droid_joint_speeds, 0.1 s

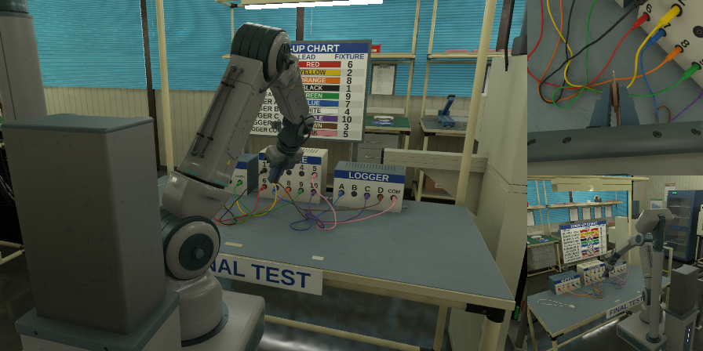R joints 35 27 27 102 22 42 -76, 613 -34 126, 32 38 -87, 76 -65 0, 10. Torso joints 414. Base. Camera -499 -311 466, 93 26 -28, 27 -96 0

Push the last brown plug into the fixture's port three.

[-0.68, -0.02, -0.61, -0.18, -0.22, -0.41, 1.49, 1.00, 0.000, 0.000, 0.000, 0.00]
